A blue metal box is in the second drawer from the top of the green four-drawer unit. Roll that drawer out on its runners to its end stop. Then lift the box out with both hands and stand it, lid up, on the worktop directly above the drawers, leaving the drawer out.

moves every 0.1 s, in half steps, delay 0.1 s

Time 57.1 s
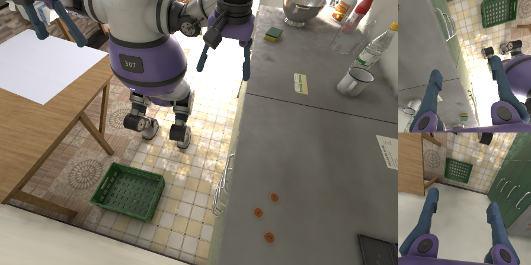C555 R409562364500600500597500475100e355521422 L513568344500600500403500525100e547531414

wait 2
L506502502500498500500
L514504507500494500500
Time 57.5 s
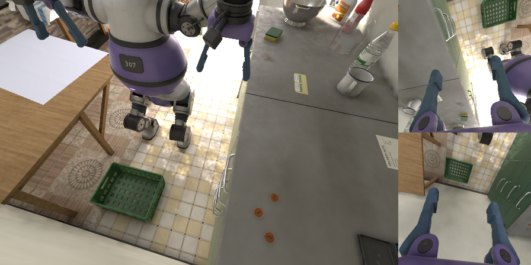C555 R409562364500600500597500475100e355521422 L513568344500600500403500524100e548531415

L522508511500490502500
L529514515502486502500e519512519
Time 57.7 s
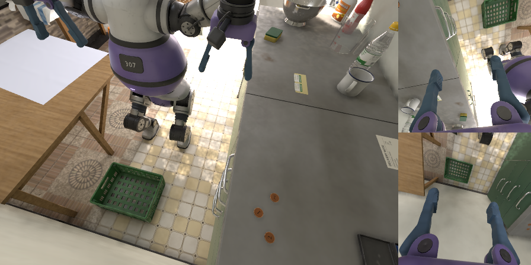C555 R409562364500600500597500475100e355521422 L515569346499600500402499520100e549532416

L535518517504482502500e521514523
L539524522504478504500e527520525
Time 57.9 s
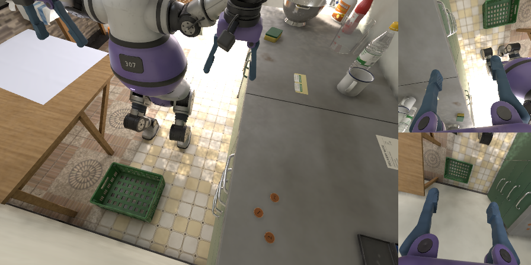C555 R409562364500600500597500475100e355521422 L519571347498600501401498514100e552534418

L541530526504478504500e531528529
L541538530506476504500e533534529
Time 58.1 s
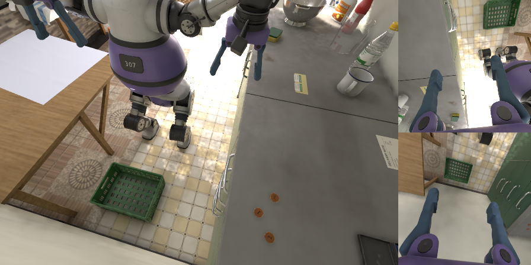C555 R409562364500600500597500475100e355521422 L524575350496600502400496505100e555537422

L537546533508474506500e535542527
L531552533508474508500e537550527
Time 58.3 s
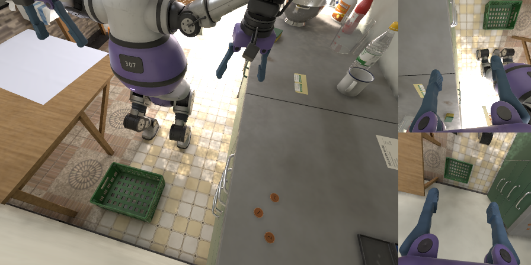C555 R409562364500600500597500475100e355521422 L528580354493600504400494495100e559542425

L523560535510476508500e535556523
L513564535512476508500e531560517
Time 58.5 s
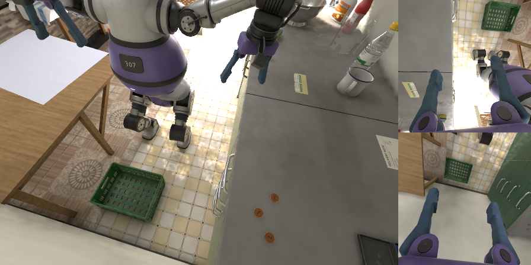C555 R409562364500600500597500475100e355521422 L530584357490599506401491487100e562545426

L499568532514478509500e528564511
L483572529516482509500e522568501
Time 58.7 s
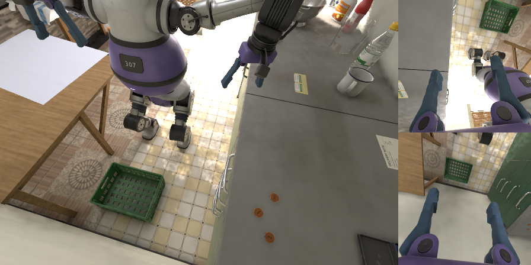C555 R409562364500600500597500475100e355521422 L531594361485598510404488476100e567556429

L469572529516486509500e518572495
L455570524514490509500e513574484
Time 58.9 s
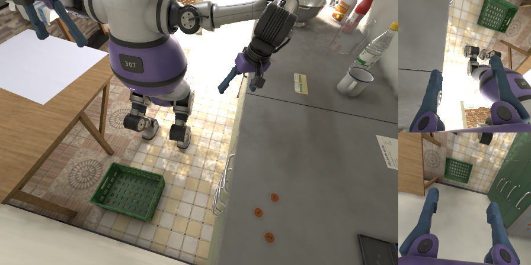C555 R409562364500600500597500475100e355521422 L528600364482597514405486471100e568560429

L441564522514494507500e507574474
L429558521514496503500e499572462
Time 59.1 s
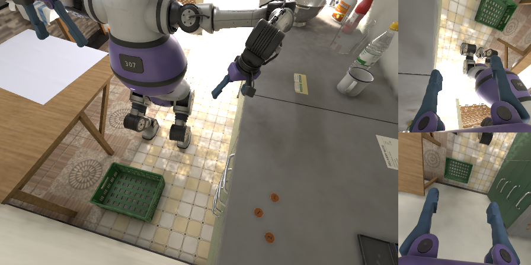C555 R409562364500600500597500475100e355521422 L523608366478596518407485467100e569568428

L421550521512500500500
Re500500502 L417542523508504498500e486558451
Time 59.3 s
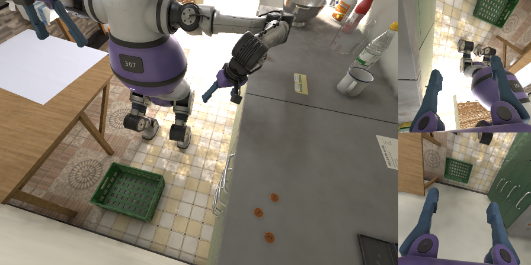C555 R409562364500600500597500475100e355521422 L512615369478595524407487465100e569580421

L415534523506508496500e482544445
L409526525504510494500e474536437
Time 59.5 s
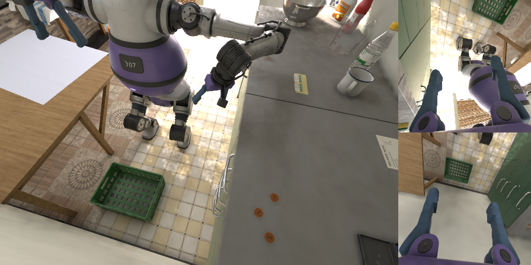C555 R409562364500600500597500475100e355521422 L506618371479594526407488466100e568582419

L415520527500512490500e470526437
L427514527498512488500e468514439
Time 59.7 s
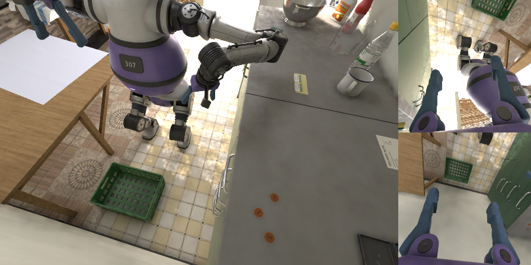C555 R409562364500600500597500475100e355521422 L493621375485595528404493472100e563588408

L435508528496512488500e464502441
L441504528493512486500e460494440
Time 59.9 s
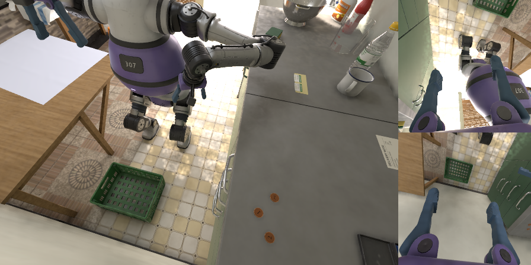C555 R409562364500600500597500475100e355521422 L486622378491596527403498477100e559588401

L451504528491510484500e462484447
L461502525489510484500e460480450
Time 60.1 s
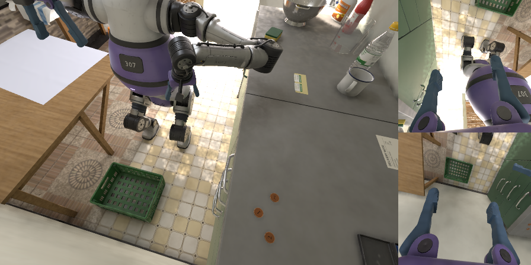C555 R409562364500600500597500475100e355521422 L480623381499597524402503481100e555587394

L469500523489510484500e462478455
L477502519489508486500e463474463
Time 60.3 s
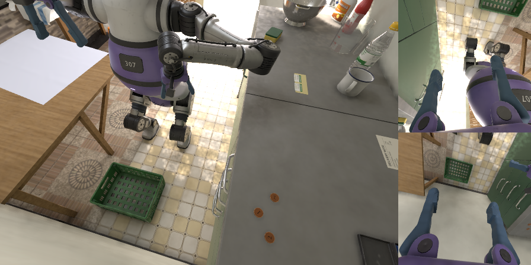C555 R409562364500600500597500475100e355521422 L477623383504598520402508484100e552585392

Re500500502 L483500515489506486500e471474471
L489500514488506488500e471476475
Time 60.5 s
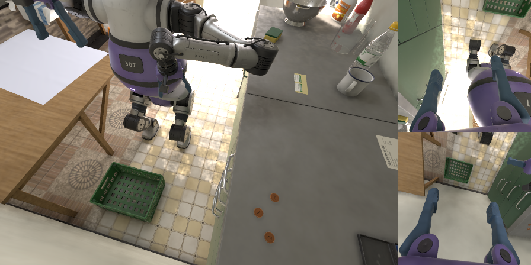C555 R409562364500600500597500475100e355521422 L475623385512598514402514486100e547581386

L492500512488506490500e475478479
L496500510490504492500e479476485
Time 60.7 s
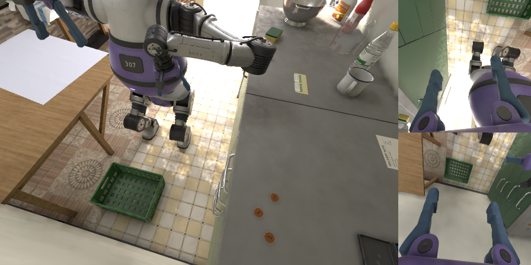C555 R409562364500600500597500475100e355521422 L474623386516598510402517487100e545580384

L498500508492502492500e484482487
L498500504496502494500e490486492
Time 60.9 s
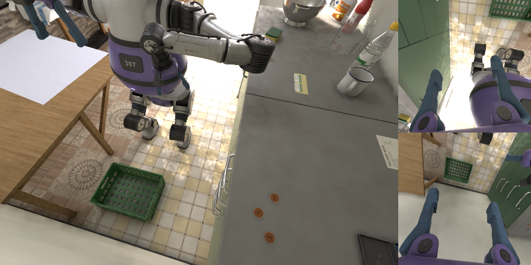C555 R409562364500600500597500475100e355520422 L474623387519598507403520488100e543577382

L500498502498502498500
L500498500
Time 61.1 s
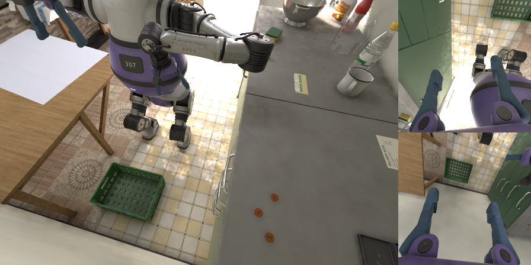C555 R409562364500600500597500475100e355522422 L474623388521598505403522488100e542576381

hold
hold
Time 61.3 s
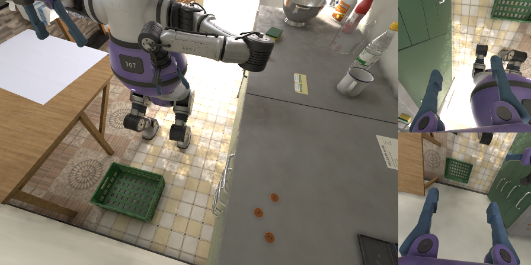C555 R409562364500600500597500475100e355522422 L474623388521598505403522488100e542575381

hold
L509512486498502494460e502492500
L517524469498506490460e498494500
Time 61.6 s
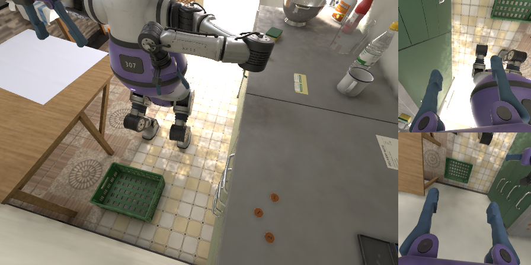C555 R409562364500600500597500475100e355521422 L474623387522597505403522489100e542575381

L526538451499510484460e496492498
L534550437497510480460e492496496
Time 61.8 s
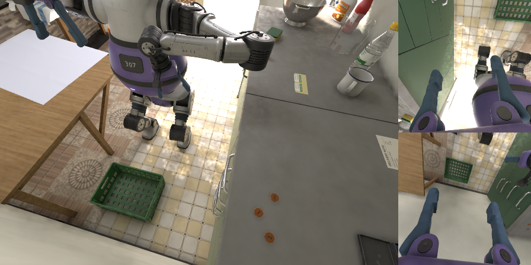C555 R409562364500600500597500475100e355521422 L476626383527596504404527491088e541574381

L539554427495512478469e490494494
L541556424495514476500e486492489
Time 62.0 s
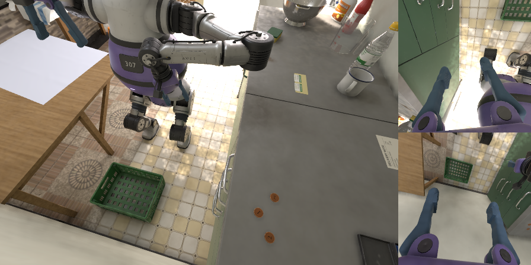C555 R409562364500600500597500475100e355521422 L480632376535594501406535495060e540574381

L541556424493514476500e481504485
L541556424493514476500e483514485
